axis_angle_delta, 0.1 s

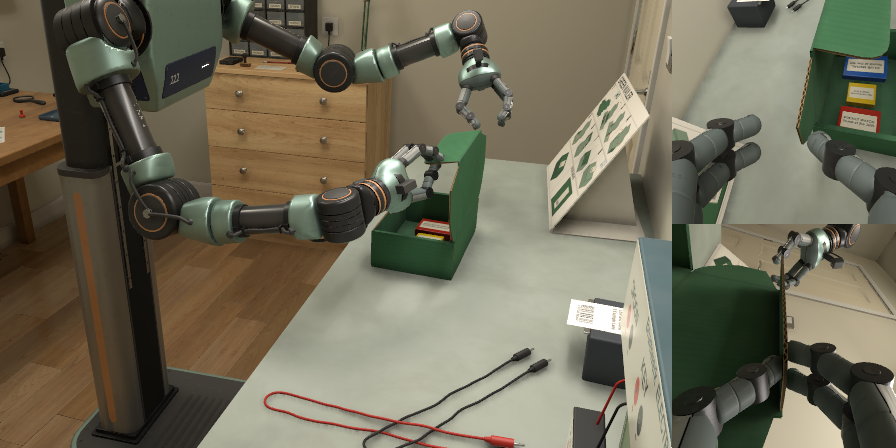R 646 -127 214, 49 86 13, -31 3 95, 0, tips 0 -7 143, 12 8 145, -12 6 145. L 723 156 223, 28 -70 -66, -96 -14 -25, 34, tips 0 26 145, 12 -25 147, -12 -25 146. Base. Camera 774 -1270 601, -24 88 -41, 97 26 0

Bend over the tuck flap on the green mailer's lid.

right position: -0.1 0.0 1.1; rotation: 0.09 1.00 0.00 16.0; thumb: 0.0 1.8 -1.1; index: 0.0 -1.9 -1.0; middle: 0.0 -1.3 -0.7
left position: 0.0 0.0 0.0; rotation: 0.57 -0.80 0.20 0.1; gripper: 3.4; thumb: 0.0 0.0 0.1; index: 0.0 0.0 0.0; middle: 0.0 0.0 0.0
base: 0.0 0.0 0.0
